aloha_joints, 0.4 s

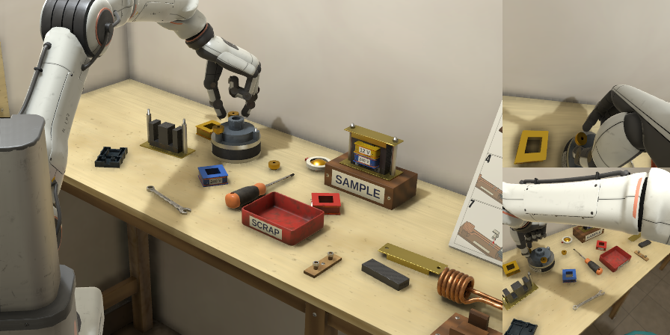R joints 23 37 68 -54 68 54, 712 -376 88, 2 1 -100, 17 -99 -1, 18, tips 21 40 176, 22 95 178, 10 63 95, -14 59 82, -31 57 75. Torso joints 371. Base. Camera -1066 -263 799, 90 -8 -43, -8 -100 1
[0.395, 0.647, 1.187, -0.945, 1.181, 0.950, 0.13, 0.021, 0.040, 0.176, 0.022, 0.095, 0.178, 0.010, 0.063, 0.095, -0.014, 0.059, 0.082, -0.031, 0.057, 0.075, 0.371, 0.000, 0.000, 0.000]

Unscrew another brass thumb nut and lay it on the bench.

[0.349, 0.891, 0.782, -1.190, 1.759, 1.068, 0.13, 0.022, 0.039, 0.176, 0.021, 0.094, 0.178, 0.008, 0.062, 0.103, -0.014, 0.058, 0.090, -0.030, 0.055, 0.084, 0.371, 0.000, 0.000, 0.001]
